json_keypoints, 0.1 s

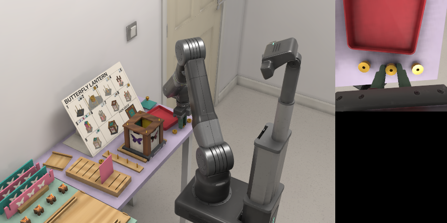R 393 -338 20, 0 0 -100, -2 -100 0, 24. Base. Camera -444 1200 1378, 42 -69 -59, -85 -52 1
{"arm": {"points": [392.8, -338.2, 139.8, 393.3, -316.3, 19.8, 392.6, -359.9, 19.8]}, "base": [0.0, 0.0, 0.000]}

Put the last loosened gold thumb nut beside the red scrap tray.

{"arm": {"points": [393.0, -338.3, 134.0, 393.6, -308.3, 14.0, 392.9, -367.9, 13.9]}, "base": [-0.1, -0.1, 0.000]}
